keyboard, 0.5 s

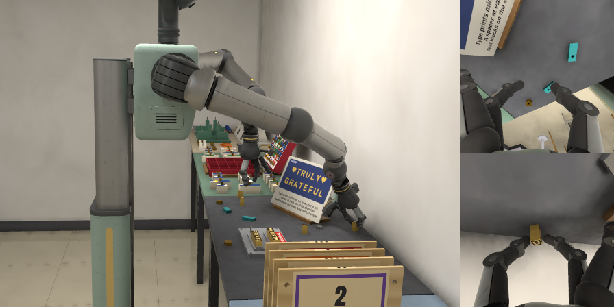R 442 580 1822, 40 86 30, -53 -5 85, 21, tips 0 -20 145, 23 102 129, 0 18 146, -23 103 129. L 87 484 2008, 3 100 5, -53 5 -85, 44, tips 0 32 145, 23 -103 129, 0 -30 147, -23 -102 129. Base. Camera 611, 0 19 98, 100 -2 0

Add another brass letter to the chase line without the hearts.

R> f1 s1 x21 thumb 0 4 0 index 0 -1 1 middle 0 -6 -1 ring 0 -1 1
